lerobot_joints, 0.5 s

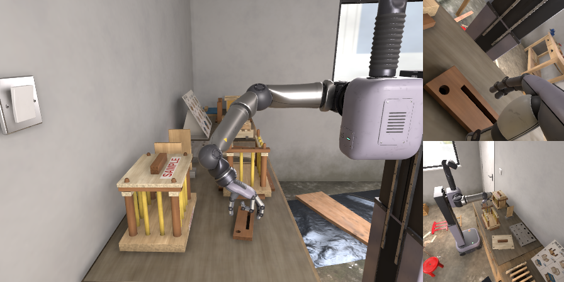R joints 94 6 57 71 141 79 55, 411 44 50, 0 0 -100, -99 15 0, 66, tips 12 0 104, 20 79 106, 5 79 106, -8 34 56. Torso joints 806. Base. Camera 472 759 483, 4 -96 -28, -100 -4 -2
{"j1.pos": 93.9, "j2.pos": 6.4, "j3.pos": 56.8, "j4.pos": 70.9, "j5.pos": 140.6, "j6.pos": 78.8, "j7.pos": 55.4, "grip.pos": 82, "thumb_x.pos": 12.3, "thumb_y.pos": -0.3, "thumb_z.pos": 104.4, "index_x.pos": 20.1, "index_y.pos": 78.8, "index_z.pos": 105.7, "middle_x.pos": 5.2, "middle_y.pos": 78.7, "middle_z.pos": 105.7, "ring_x.pos": -8.2, "ring_y.pos": 34.0, "ring_z.pos": 55.7, "t1.pos": 806.5, "forward.pos": 0.0, "left.pos": 0.0, "turn_left.pos": 0.0}

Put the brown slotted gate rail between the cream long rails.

{"j1.pos": 91.0, "j2.pos": 4.9, "j3.pos": 55.7, "j4.pos": 68.1, "j5.pos": 139.6, "j6.pos": 78.1, "j7.pos": 54.3, "grip.pos": 82, "thumb_x.pos": 12.4, "thumb_y.pos": -0.3, "thumb_z.pos": 104.5, "index_x.pos": 20.1, "index_y.pos": 78.1, "index_z.pos": 105.7, "middle_x.pos": 5.2, "middle_y.pos": 78.0, "middle_z.pos": 105.6, "ring_x.pos": -8.1, "ring_y.pos": 34.0, "ring_z.pos": 55.8, "t1.pos": 806.5, "forward.pos": 0.0, "left.pos": 0.0, "turn_left.pos": 0.0}
